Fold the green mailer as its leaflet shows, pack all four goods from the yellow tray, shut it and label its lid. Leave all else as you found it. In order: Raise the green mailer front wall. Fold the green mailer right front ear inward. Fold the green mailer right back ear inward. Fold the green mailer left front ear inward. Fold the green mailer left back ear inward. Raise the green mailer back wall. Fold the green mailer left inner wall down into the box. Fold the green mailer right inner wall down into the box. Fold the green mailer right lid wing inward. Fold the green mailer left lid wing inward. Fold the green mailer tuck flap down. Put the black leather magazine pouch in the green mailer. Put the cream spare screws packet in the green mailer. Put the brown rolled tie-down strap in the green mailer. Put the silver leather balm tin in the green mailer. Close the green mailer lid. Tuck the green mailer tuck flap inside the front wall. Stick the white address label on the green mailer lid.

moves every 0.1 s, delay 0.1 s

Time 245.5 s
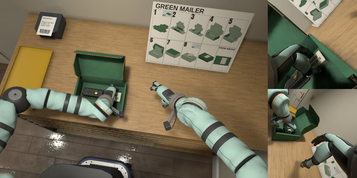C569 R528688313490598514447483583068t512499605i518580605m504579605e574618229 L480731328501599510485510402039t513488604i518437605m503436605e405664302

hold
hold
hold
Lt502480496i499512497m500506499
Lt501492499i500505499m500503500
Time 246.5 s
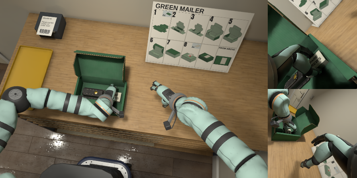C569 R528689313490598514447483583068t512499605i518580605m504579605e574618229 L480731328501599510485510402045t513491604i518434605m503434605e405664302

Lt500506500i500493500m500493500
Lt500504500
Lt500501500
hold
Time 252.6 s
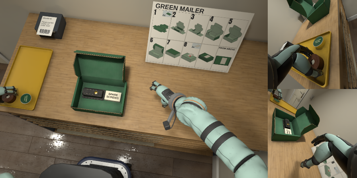C569 R528688313491599514447483583068t512499605i518580605m504579605e574618229 L356730326503600502420504440053t513495604i518429605m503430605e319644257

Lt501487500i499507500m500502500
Lt501478498i499511499m501504499
Lt501476497i499514499m501507499
Lt501477496i499516498m501508498
Lm500509498
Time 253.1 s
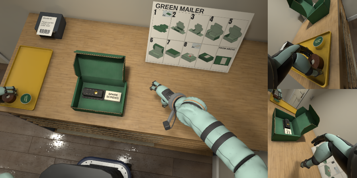C569 R528688313491599514447483583068t512499605i518580605m504579605e574618229 L356730326503600502420504440048t513490605i518430605m503429605e319644257

Lt501478496i499516498m500510499
hold
L501489498
L502472498
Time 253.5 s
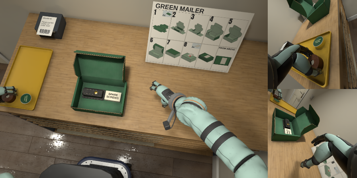C569 R528688314491599514447483583068t512499605i518580605m504579605e574618229 L356728326503600502420504440047t513491605i518431605m503430605e319642256

L514466498500503500500
L536472497499508501500
L551480496499511501500
L556486496500512500500
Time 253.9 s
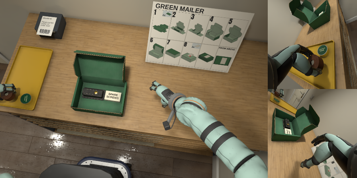C569 R528688313491599514447483583068t512499605i518580605m504579605e574618229 L370717325502600501415502448047t513491605i518431605m503430605e320638257

L558488496500512499500
L558487495500512500500e513506527
L558486494500512500500e516503531
L558486494500512500500
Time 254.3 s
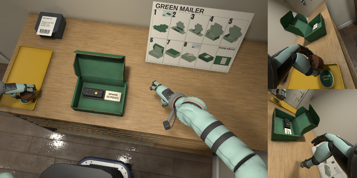C569 R528688314491599514447483583068t512499605i518580605m504579605e574617229 L396712323502600501406502465047t513491605i518431605m503430605e325640268

L557487494500512500500
L557487494501512499500
L558488495501512499500
L558490495500512499500
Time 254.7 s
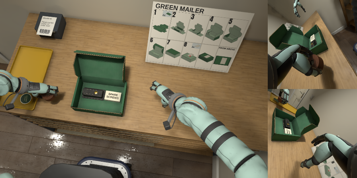C569 R528688313491599514447483583068t512499605i518580605m504579605e574618229 L418707321502600501402502480047t513491605i518431605m503430605e337643284

L557493494500512499500e540505534
L557497494500512499500
L554500495500511499500
L546503496500509499500
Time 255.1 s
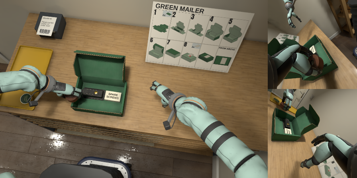C569 R528689314490599514447483583068t512499605i518580605m504579605e574618229 L447706319502600500400502501047t513491605i518431605m503430606e356647297

L531509497500507499500
L511517498
L498526499
L495532499
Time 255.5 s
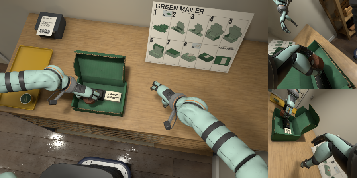C569 R528689313490598514447483583068t512499605i518580605m504579605e574618229 L456712318502600499400502507047t513491605i518431605m503430606e364653300

L496533500
L498529500
L499522499e504512499
L499514499
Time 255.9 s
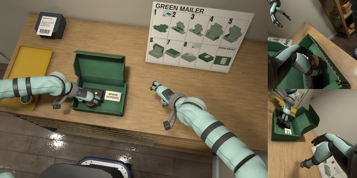C569 R528688314490598514447483583068t512499605i518580605m504579605e574618229 L455727318503600499400503507047t513491605i518431605m503430606e365661300

L499508499
L499505498
L499503499
hold
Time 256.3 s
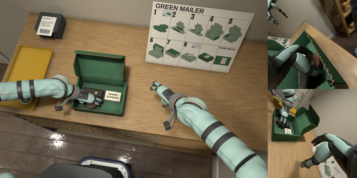C569 R528688313490598514447483583068t512499605i518580605m504579605e574618229 L455730318503600500400503507047t512491605i518431605m503430605e365663300

hold
L499499500
hold
hold
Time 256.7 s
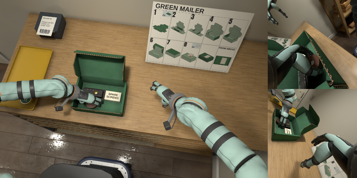C569 R528689313490598514447483583068t512499605i518580605m504579605e574618229 L455730318503600500400503507047t512491605i518432605m503431605e365663300

L499499499
hold
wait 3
Lt500478496i500513498m501508498
Lt500489499i500506499m500504499
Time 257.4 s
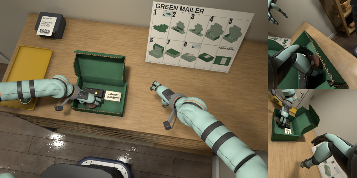C569 R528688313490598514447483583068t512499605i518580605m504579605e574618229 L455730318503600500400503507047t512491605i518432605m503431605e365663300

Lt501500500i499500500m500500501
Lt501501500i499499500m500499500
Lt500501500i500498500m500499500
Lt500502500i500498500m500498500
Lt500503500i500497500m500497500
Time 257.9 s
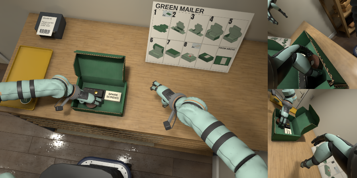C569 R528688313490598514447483583068t512499605i518580605m504579605e574618229 L455730318503600500400503507054t512494604i518428605m503427605e365663300

Lt500507500i500493500m500493500
Lt500505500i500494500m500495500
Lm501497500
Li500499500
hold
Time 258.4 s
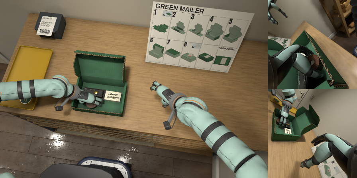C569 R528688313490598514447483583068t512499605i518580605m504579605e574618229 L455730318503600500400503507064t512499604i518422605m504423605e365663300

L499498499
L499488499
L499473499
L494461497500499500500
L486454494500497500500
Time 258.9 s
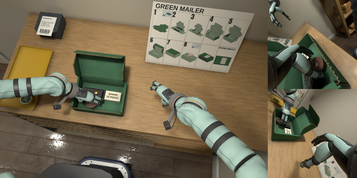C569 R528689314490598514447483583068t512499605i518580605m504579605e574618229 L454720318503600500400503506064t512499604i518422605m504423605e363656300

L471462495500493500500
L454478501500488500500
L444489504500486500500
L442493505500485501500e458484469
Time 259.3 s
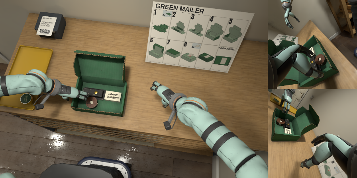C569 R528688313490598514447483583068t512499605i518580605m504579605e574618229 L436709318503600501401503490064t512499604i518422605m504423605e346647291

L442495505500485501500e463484467
L442497505499485501500e466487465
L443500505499485501500e470489465
L442502505499485500500e474490465
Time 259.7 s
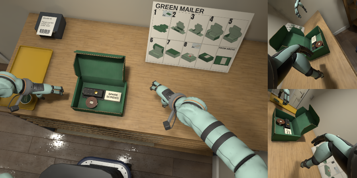C569 R528688313490598514447483583068t512499605i518580605m504579605e574618229 L410708321502600502405502468064t512499604i518422605m504423605e330640276

L443501505499485500500
L443500505500484500500
L449500504500485500500
L459498503500488500500
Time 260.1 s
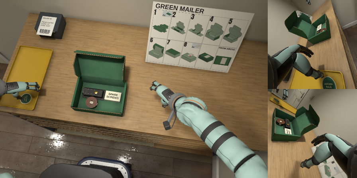C569 R528688313491598514447483583068t512499605i518580605m504579605e574618229 L386708324503600502416503446064t512499604i518422605m504423605e322636261

L472497502500492500500
L486498501
L495499500500499501500
L498499499
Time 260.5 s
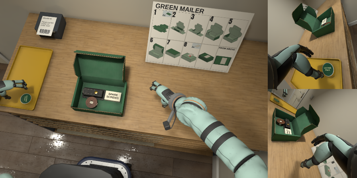C569 R528688313491599514447483583068t512499605i518580605m504579605e574618229 L378708325502600502420503440064t512499604i518422605m504423605e320634256

hold
hold
L501500499i500499500m500499500
L501507499t500501500
L500516499
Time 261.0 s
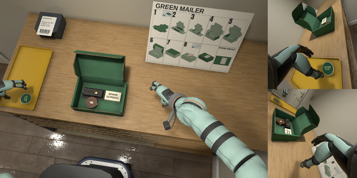C569 R528688313491598514447483583068t512499605i518580605m504579605e574618229 L378710325502600502420503440065t512499604i518422605m504422605e321635257

L500523499
L500526499501499499500
L500527499
L500527499500500500500
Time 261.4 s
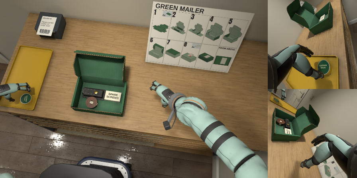C569 R528688314491599514447483583068t512499605i518580605m504579605e574618229 L378720325503600502421504439066t512500604i518422605m504422605e321640260

L500524499
L500519499
L500510499
hold
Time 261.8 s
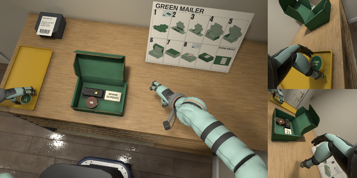C569 R528688314491599514447483583068t512499605i518580605m504579605e574618229 L378730325503600502420503440066t512500604i518422605m504422605e322645263

L500499499
hold
Lt500497500i500502500m500503500
Lt500495500i500505500m500505500
hold
Lt500495500i500505500m500505500
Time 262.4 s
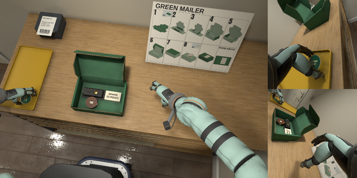C569 R528688313491599514447483583068t512499605i518580605m504579605e574618229 L378731325503600502420503440058t512496604i518426605m504426605e322645263

Lt500495500i500505500m500505500
Lt500495500i500505500m500505500
Lt500495500i500505500m500505500
Lt500496500i500505500m500505500
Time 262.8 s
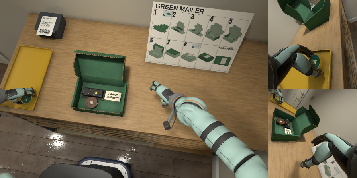C569 R528688313491599514447483583068t512499605i518580605m504579605e574618229 L378731325503600502420503440048t512492604i518431605m504431606e322645263

Lt500501500i500502500m500501500
Lt501492499i500504499m500502499
Lt501483498i500509499m500504499
Lt502476496i500513498m500507498
hold
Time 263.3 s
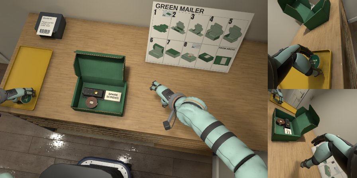C569 R528688313491599514447483583068t512499605i518580605m504579605e574618229 L378731325503600502420503440044t513489604i518433605m504433605e322645263

L500495499t501478496i499515498m500510498
L501481499e499489498
L505467498500501500500e500482495
L522466497500505499500
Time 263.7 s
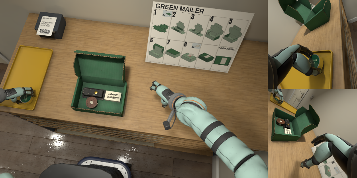C569 R528688314491599514447483583068t512499605i518580605m504579605e574617229 L378723325503600502420504440043t513489604i518434605m503433605e322640262

L541471495500509499500
L551476496500511499500
L554482495500512499500
L555483495500512499500
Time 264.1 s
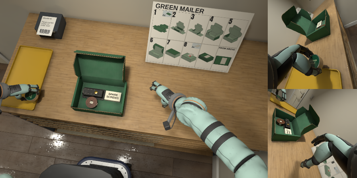C569 R528688313491599514447483583068t512499605i518580605m504579605e574618229 L396714323504600502413504451043t513489604i518434605m503433605e326640269

L555483495501512499500e521503531
L555484494501512499500e526502533
L555486494500512500500e530503534
L555489494500512500500e535504534
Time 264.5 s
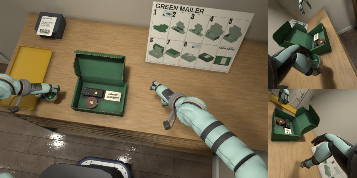C569 R528688313491599514447483583068t512499605i518580605m504579605e574617229 L421707321505600501405505468043t513489604i518434605m503433605e337642284

L556491495500512500500
L556494495501512500500
L556498494501512500500
L555500494500512500500
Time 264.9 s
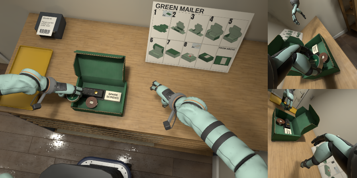C569 R528689314491599514447483583068t512499605i518580605m504579605e574617229 L449705319504600500401504489043t513489604i518434605m503433605e356644297

L554502494501512500500
L548504494501511500500
L539506495500508499500
L522513497501504499500
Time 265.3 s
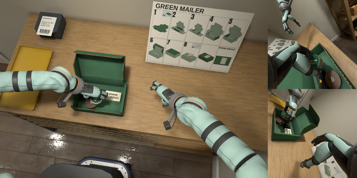C569 R528689313490598514447483583068t512499605i518580605m504579605e574617229 L471707316503600499400503506043t513489604i518434605m503433605e377650304

L506522499t500477495e511514502
L500529500e506518500
L499533500500500499500e505523499
L500530499
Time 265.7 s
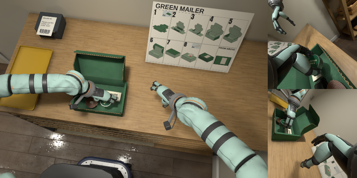C569 R528688313490598514447483583068t512499605i518580605m504579605e574618229 L473718317503600500400503507043t512489604i518434605m503433605e380657304

L499526499
L499518499
L499511499
L499507499
